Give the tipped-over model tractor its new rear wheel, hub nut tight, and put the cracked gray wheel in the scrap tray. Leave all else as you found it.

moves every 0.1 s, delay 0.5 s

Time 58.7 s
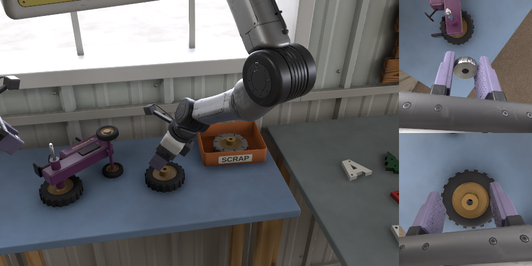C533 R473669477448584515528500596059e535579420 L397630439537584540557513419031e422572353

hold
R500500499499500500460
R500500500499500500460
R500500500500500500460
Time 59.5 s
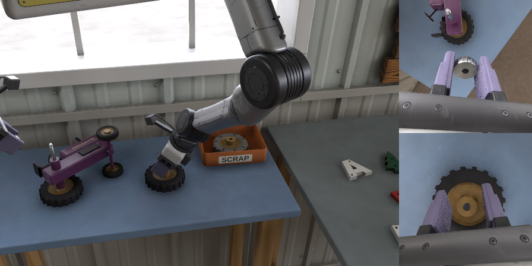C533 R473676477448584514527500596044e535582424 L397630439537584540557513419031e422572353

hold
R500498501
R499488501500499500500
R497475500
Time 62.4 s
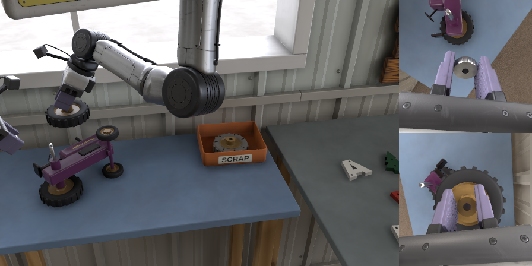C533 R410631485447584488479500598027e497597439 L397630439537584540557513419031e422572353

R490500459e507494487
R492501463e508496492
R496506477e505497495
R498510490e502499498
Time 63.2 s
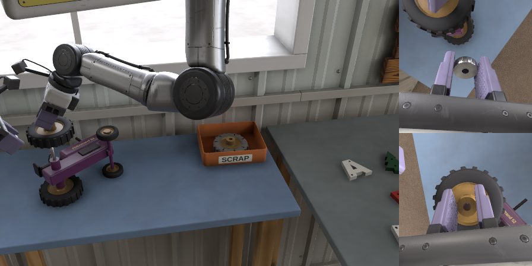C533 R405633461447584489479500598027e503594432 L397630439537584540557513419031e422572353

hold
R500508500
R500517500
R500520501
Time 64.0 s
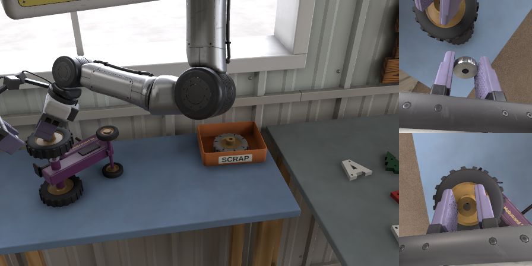C533 R404639461447584488479500598027e503594432 L397630439537584540557513419031e422572353

hold
hold
hold
hold
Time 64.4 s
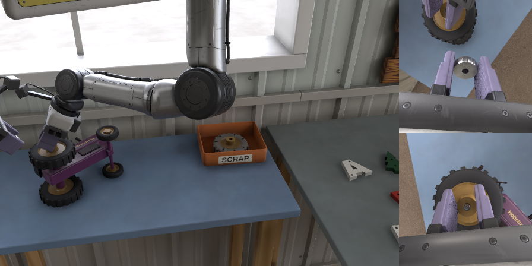C533 R404646461447584488479500598027e503595434 L397630439537584540557513419031e422572353

hold
hold
hold
hold
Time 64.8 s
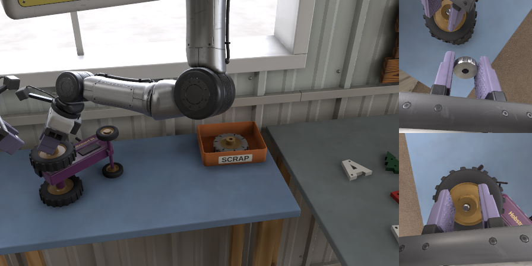C533 R404647461447584488479500598040e503595434 L397630439537584540557513419031e422572353

R500487500500500500508e502499499
R503475502500501500518e504498495
R513476510500506502500e513495491
R525486518500511504525e524494491
R533496523500514506500e531493493
R535505525501515506518e533492494
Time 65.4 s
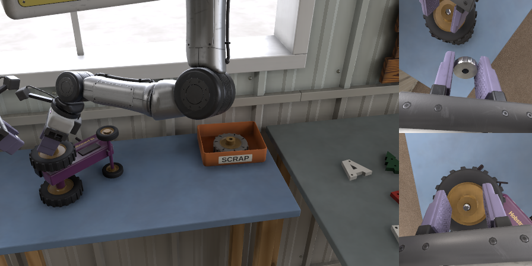C533 R404647461447584488479500598046e503595434 L397630439537584540557513419031e422572353

R536508525501515506500
R536509525500515506508
R536509526500515506500
R534510524501514506496e526492500
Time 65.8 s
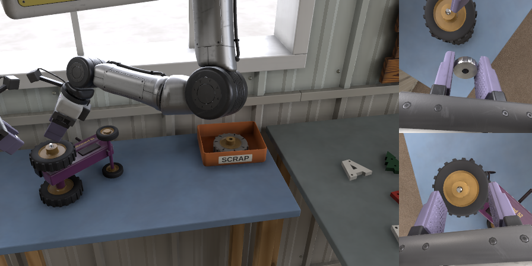C533 R414638468441581496493500600069e512593431 L397630439537584540557513419031e422572353

R523515519501511504500e517497505
R511521514500507503490e505502507
R499522508e496506507
R495519503500501500500e493506507
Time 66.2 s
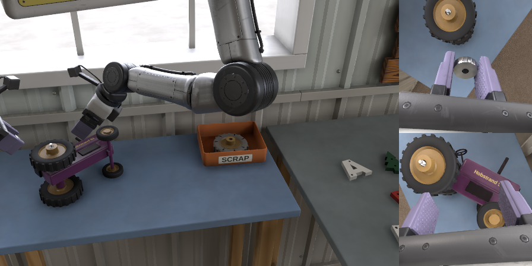C533 R429642479435575510515500599086e525589429 L397630439537584540557513419031e422572353

R495510501
R498503500
hold
R500500500
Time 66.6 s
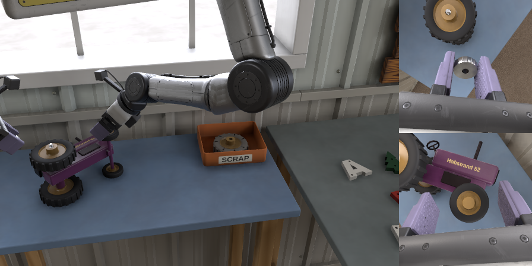C533 R436649485433572518527500596080e530588431 L397630439537584540557513419031e422572353

hold
hold
R500500500500500500494 L502501504498501502500
R500500500500500500460 L505503509496503505500
R500500501500500500460 L508505515493506508500
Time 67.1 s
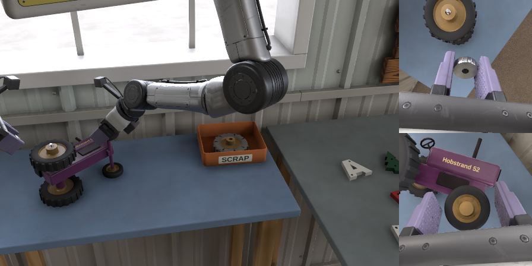C533 R434653485433572518527500596076e528590433 L397630439537584540557513419031e422572353

R500500500500500500460 L509506519491507511500
R500500501500500500460 L509506522490507513500
R500500500500500500490 L510507522489508513500
R500500500500500500490 L510507521489508513500
R500500500500500500490 L510506521490508513500
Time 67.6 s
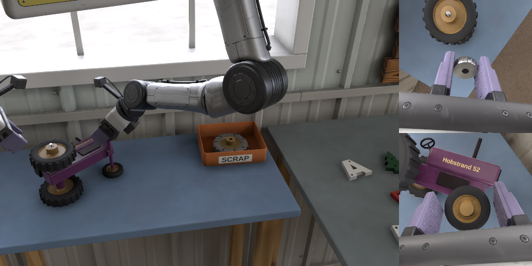C533 R434653485433572518527500596064e527590433 L399631443533589533552512416031e423576357

L509505521490507512500
L508504519491507511500
L506503514494505508500
L503502508497503505500e497506510
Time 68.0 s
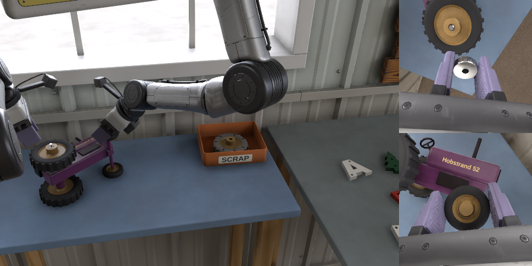C533 R434653485433572519527500596059e527590433 L404634452517597515540507409031e425584369

L501500503
L500500501
L501500500500500500500
hold
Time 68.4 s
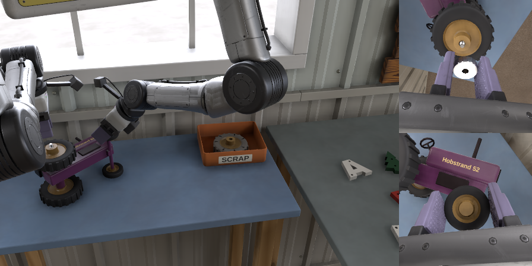C533 R434653485433572519527500596059e527590433 L407636460503600502531501405031e426589379

hold
L500507500
L500515500
L500518500
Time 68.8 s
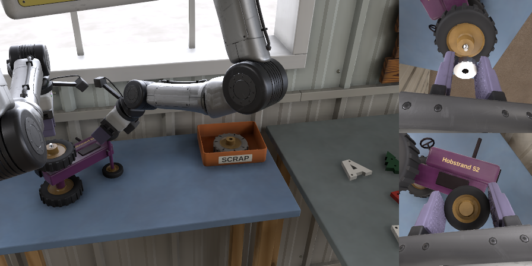C533 R434653485433572519527500596059e527590433 L407637461500600500529500404031e425591381

L500515500
L500509499
hold
hold
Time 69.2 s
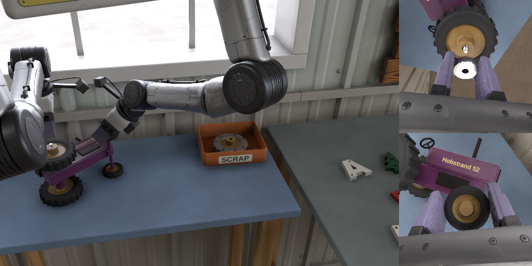C533 R434653485433572519527500596059e527590433 L407640461500600500529500404031e425591381

hold
L500500501
L499501501
L500503501
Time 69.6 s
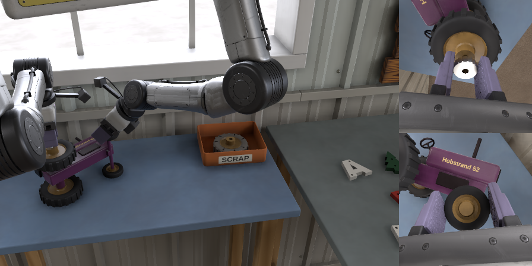C533 R434653485433572519527500596059e527590433 L407644461500600500529500404031e425591381

L500504500
L500503500
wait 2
L499500501500523500500e473506496
L499500501500545500500
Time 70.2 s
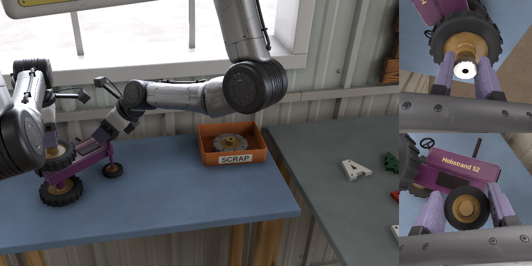C533 R434653485433572519527500596059e527590433 L407645461500600500529500404031e425591382

L499500501500554500500
L499500501500555500500e439508501
L500500501500555500500
L500500501500555500500
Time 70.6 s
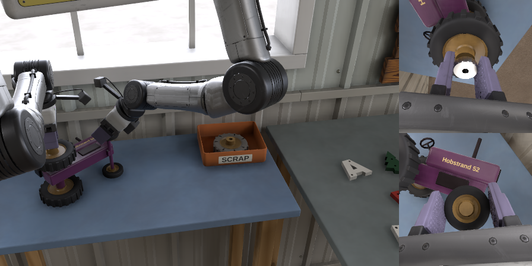C533 R434653485433572519527500596059e527590433 L407645461500600500526500403031e425591382

L500500501501555500500
L500500501501555500500
L500500501500555500500
L500500501500555500500
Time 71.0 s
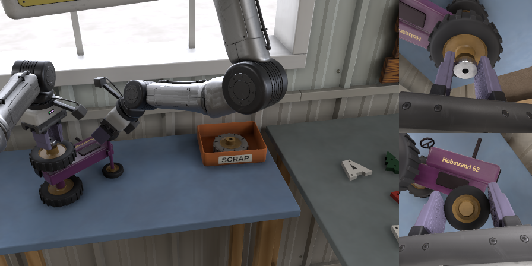C533 R434653485433572519527500596059e527590433 L407645461500600500440500420031e396596381

L500500501500555500500
L500500501501555500500
L500500501501556500500
L500500501500555500500
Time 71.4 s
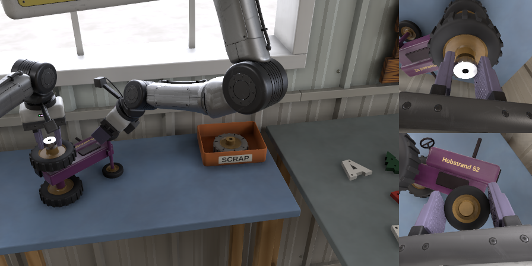C533 R434653485433572519527500596059e527590433 L407645461500600500401500489031e374595387

L500500501500555500500
L500500501500555500500
L500500501500555500500
L500500501500555500500
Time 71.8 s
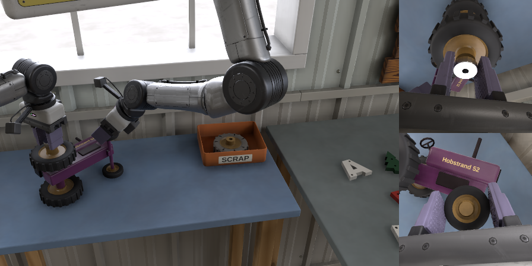C533 R434653485433572519527500596059e527590433 L407646461500600500418500557031e361593394

L500500501500555500500
L500500501500555500500
L500500501501555500500
L500500501500555500500
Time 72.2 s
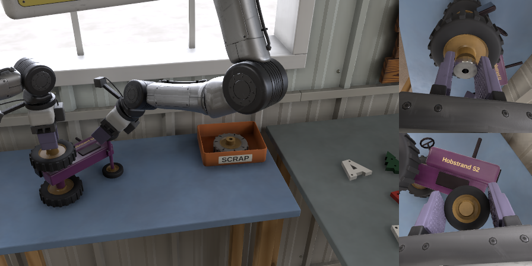C533 R434653485433572518527500596059e527590433 L407646461500600500495500600031e346588408

L500500501500555500500
L500500501500555500500
L500500501500555500500
L500500501500555500500
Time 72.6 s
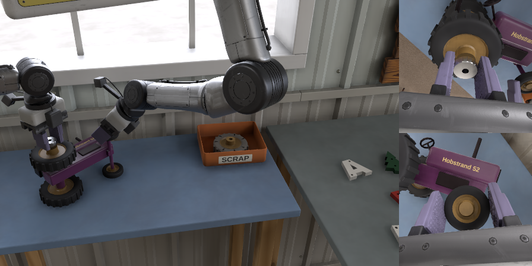C533 R434653485433572518527500596059e528590433 L407646461500600500570500572031e339583420

L500500501500555500500
L499500501500555500500
L499500501500554500500
L499500501500555500500
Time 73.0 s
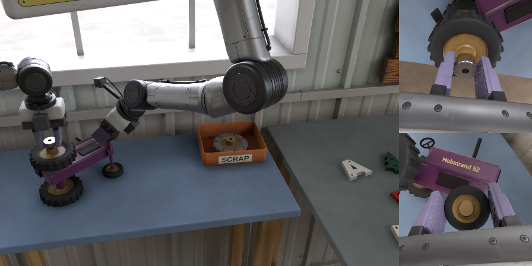C533 R434653485433572518527500596059e527590433 L407646461500600500600500498031e334578433

L499500501500555500500
L500501501500551500510e508479543
L499501501500532500500
L499501501500512500500
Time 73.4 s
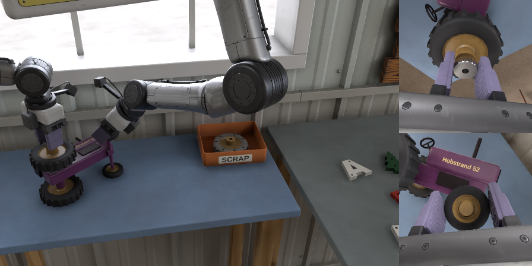C533 R434653485433572518527500596059e527590433 L407646461500600500567500426031e332571448

hold
hold
hold
hold
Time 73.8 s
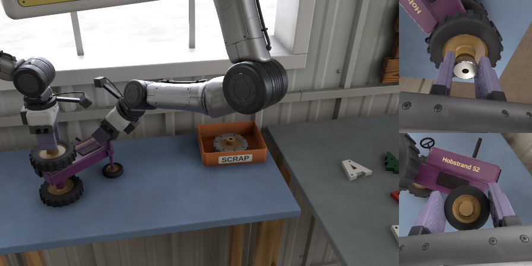C533 R434653485433572518527500596059e527590433 L407646461500600500505500400031e334563464

hold
L500499500500477500500
L500499500500454500500
L500500499500446500500
L500501500500446500500
L500501500500446500500
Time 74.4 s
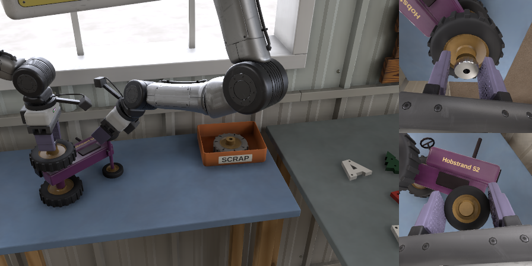C533 R434653485433572518527500596059e528590433 L407646461500600500503500400041e334563464

L500500500501447500500
L500500500501447500500
L499500500500446500500
L500500501500446500500
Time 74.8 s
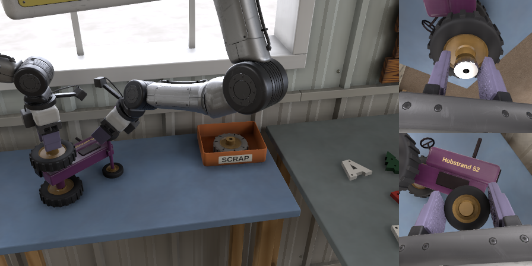C533 R434653485433572519527500596059e527590433 L407646461500600499570499429041e332570449

L500500501500446501500
L500500500500446500500
L500500500500446500500
L500500500500446500500
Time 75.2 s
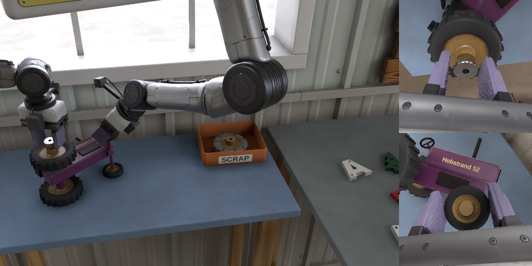C533 R434653485433572519527500596059e527590433 L407646461501600500600499502041e333577434

L500500500501446500500
L499500500500447501500
L500500500500446500500
L501500501500446500500
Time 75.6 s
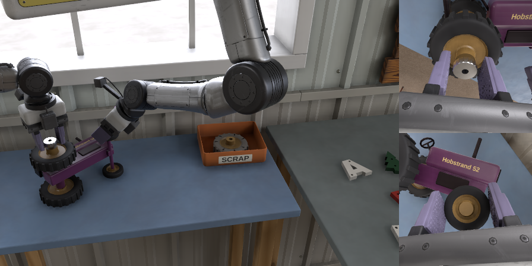C533 R434653485433572519527500596059e527590433 L407646461500600500566500575041e338583421

L500500500500446500500
L500500501500446501500
L500500500500447501500
L500500501501447500500
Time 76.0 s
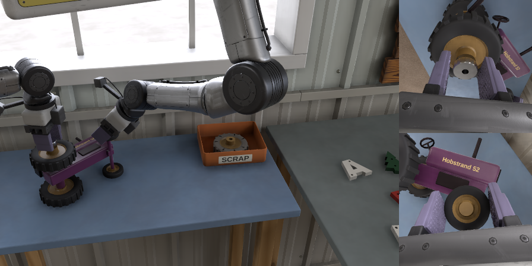C533 R434653485433572519527500596059e527590433 L407646461500600500501500600041e343587412

L500500500501446500500
L500500500500446500500
L500500500500446500500
L500500501500446500500
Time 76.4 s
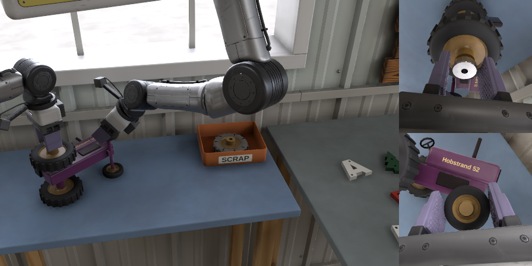C533 R434653485433572519527500596059e527590433 L407646461500600500421500561041e356592398

L500500501500446501500
L500500501500446501500
L500500500500447500500
L500500500500447500500
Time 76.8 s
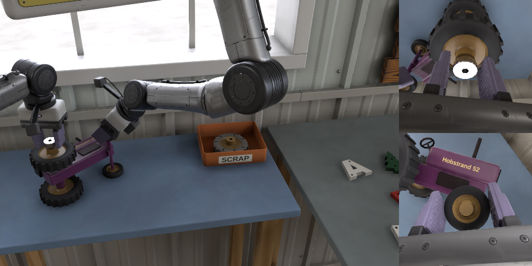C533 R434653485433572519527500596059e527590433 L407646461500600500401500484041e372595387

L500500500500446501500
L500500501500446501500
L500500501500450501500e552491504
L500499501501469500500
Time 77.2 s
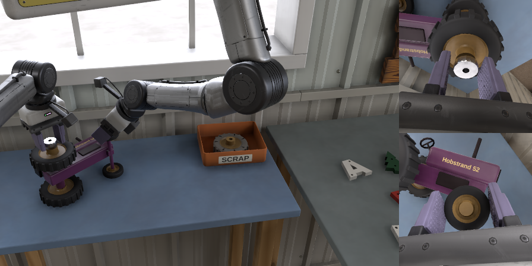C533 R434653485433572519527500596059e527590433 L407646461500600500444500417041e394596381

hold
L499500501500499501500
L500500501500501501460
hold
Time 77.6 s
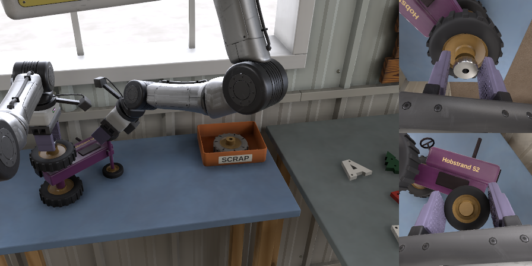C533 R434653485433572519527500596059e527590433 L407646461500600499512499401041e414594380

hold
hold
hold
hold
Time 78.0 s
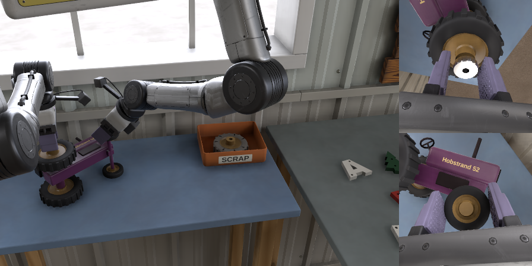C533 R434653485433572519527500596059e527590433 L407646461500600500529500404041e422592381

hold
hold
L500500501500522500500
L500500501500545500500
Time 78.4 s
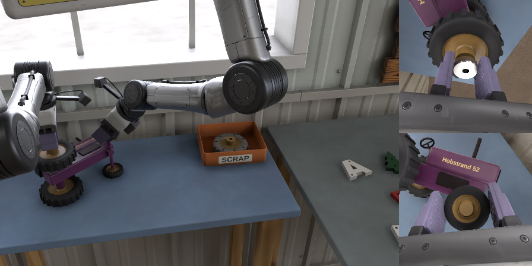C533 R434653485433572519527500596059e527590433 L407646461500600500529500404031e422592381

L500500501500554499500e440509498
L500500501500555500500
L500500501500555500500
L500500501500555500500
L500500501500555500500
L500500500500555500500
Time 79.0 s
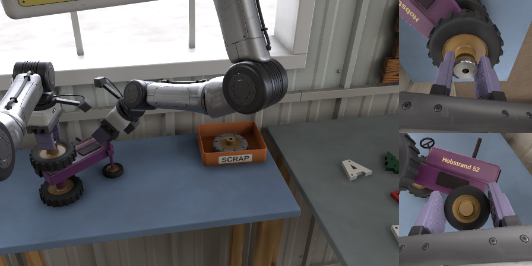C533 R434653485433572519527500596059e527590433 L407646461500600500487500401031e412594380

L499500500500555500500e451496521
L499500500500555500500
L499500501500555500500
L499500501500554500500
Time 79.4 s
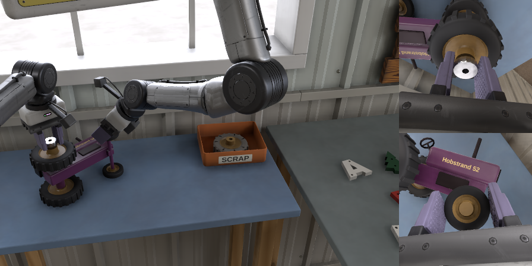C533 R434653485433572518527500596059e527590433 L407646461500600500413500451031e382596384

L499500501500555500500
L499500500500555500500
L499500500501555500500
L499500501501555501500
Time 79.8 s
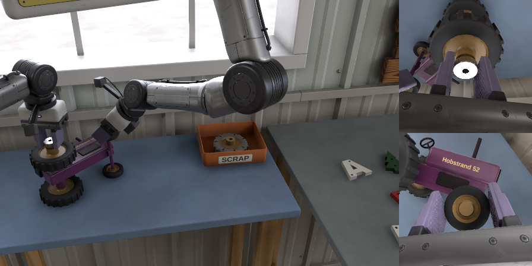C533 R434653485433572518527500596059e527590433 L408646461500600500405500530031e363594393

L499500501500555501500
L498500501500555500500
L499500501500555500500
L499500501500555500500
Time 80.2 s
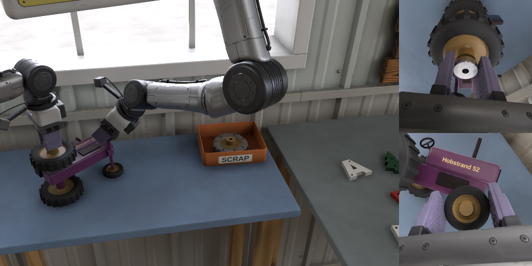C533 R434653485433572518527500596059e527590433 L408646461501600500456500590031e350590403

L499500501501554500500
L499500501501554500500
L499500501500555500500
L499500501500555500500
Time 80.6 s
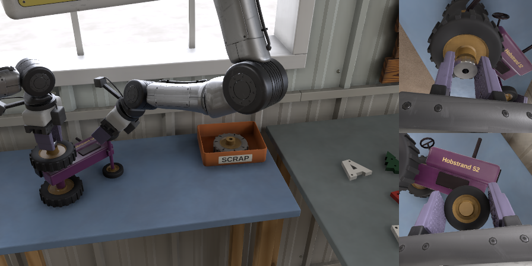C533 R434653485433572518527500596059e527590433 L408646461501600500526500596031e343587412

L499500501501555500500
L499500501501555500500
L499500501500555500500
L499500501500555500500
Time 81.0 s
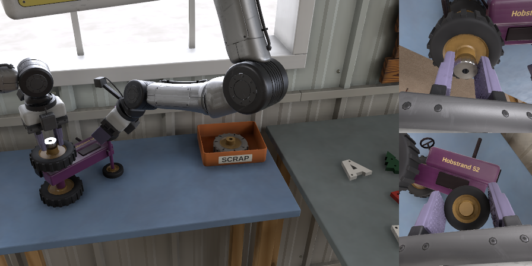C533 R434653485433572518527500596059e528590433 L408646461500600499593500538031e335580428

L499500501500555500500
L499500501500555500500
L499500501500555500500
L499500501500551500510
